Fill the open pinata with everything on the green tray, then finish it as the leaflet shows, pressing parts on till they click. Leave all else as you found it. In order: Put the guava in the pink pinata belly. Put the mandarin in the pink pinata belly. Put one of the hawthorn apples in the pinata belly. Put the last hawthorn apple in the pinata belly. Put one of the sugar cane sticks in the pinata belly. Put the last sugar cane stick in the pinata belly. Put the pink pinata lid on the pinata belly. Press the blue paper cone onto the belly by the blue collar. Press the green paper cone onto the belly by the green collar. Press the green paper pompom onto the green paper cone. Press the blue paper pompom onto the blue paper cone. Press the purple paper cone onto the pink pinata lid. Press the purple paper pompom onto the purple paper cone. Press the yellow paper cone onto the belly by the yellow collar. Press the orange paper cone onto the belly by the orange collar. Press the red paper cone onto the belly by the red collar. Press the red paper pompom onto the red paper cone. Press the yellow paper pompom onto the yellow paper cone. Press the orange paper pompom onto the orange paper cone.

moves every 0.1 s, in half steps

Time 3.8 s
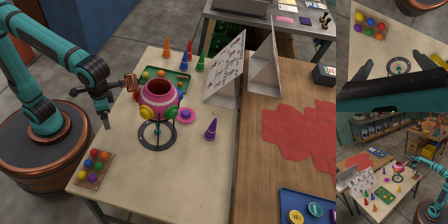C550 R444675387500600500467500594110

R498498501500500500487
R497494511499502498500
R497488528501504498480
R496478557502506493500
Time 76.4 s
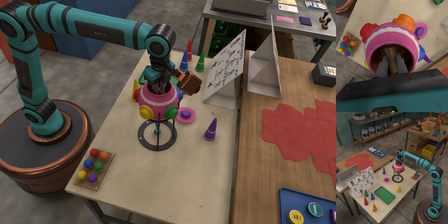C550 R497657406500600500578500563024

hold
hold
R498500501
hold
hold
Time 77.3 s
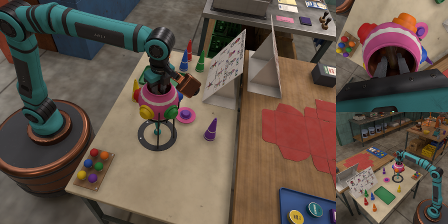C550 R497659406500600499578500563029

R498488501500500500500
R498472501
R498444501
R496414501
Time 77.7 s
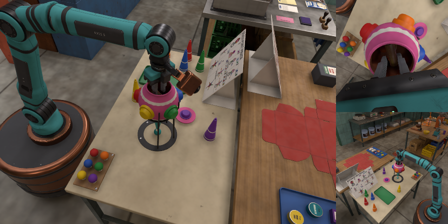C550 R497655406500600500578500563029

R508398514499502498510
R530398536497504497500
R556418564493508496516
R576448588491512496500
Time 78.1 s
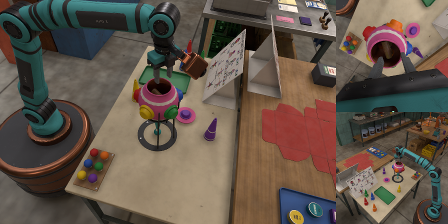C550 R501642410502600498579500562048

R586484602488514495509
R589518605488516493500
R583548598488518493510
R576576586488518493500
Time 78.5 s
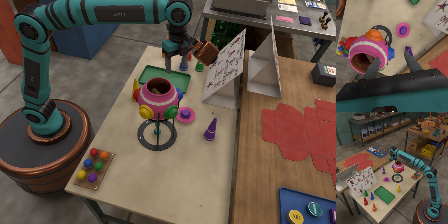C550 R516643426504599491584501554067

R565600568488516493500
R555620552490516494500
R543630538490514494500
R534636526493514496500
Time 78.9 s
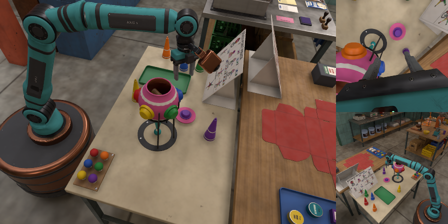C550 R525662434506599485588502547067

R527640518491512496500
R523642510493512496500
R520644507493512496500
R520644507492512494500
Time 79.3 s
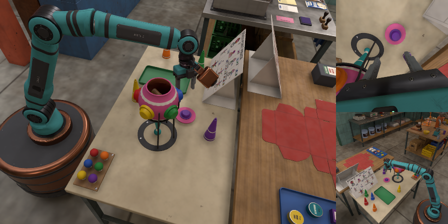C550 R529684436507598480591502540067

R521640509492512494500
R521632511492512494500
R519616511495510495500
R515590511497508495500
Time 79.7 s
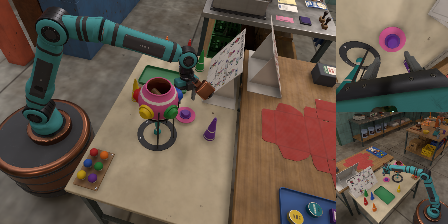C550 R533705438508597476594501535067

R508562508499506496500
R504534507
hold
hold
